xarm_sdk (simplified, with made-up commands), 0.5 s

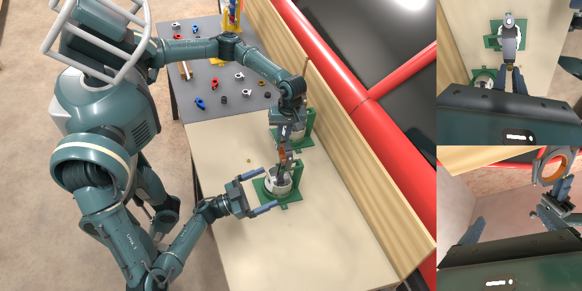R 487 -70 236, 88 30 37, -33 94 2, 110. L 535 119 257, -1 -1 -100, -100 -8 1, 14. Base. Camera 392 -715 1170, -5 65 -76, 100 9 0
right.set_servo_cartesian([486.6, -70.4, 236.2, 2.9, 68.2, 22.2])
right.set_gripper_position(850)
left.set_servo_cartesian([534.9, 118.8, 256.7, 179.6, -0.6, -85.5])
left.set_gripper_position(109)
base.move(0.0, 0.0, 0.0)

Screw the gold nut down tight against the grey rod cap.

right.set_servo_cartesian([486.8, -70.6, 236.0, 2.8, 68.1, 22.1])
left.set_servo_cartesian([532.8, 118.3, 256.8, 179.2, -0.2, -52.7])
left.set_gripper_position(225)
base.move(-0.1, 0.0, 0.0)
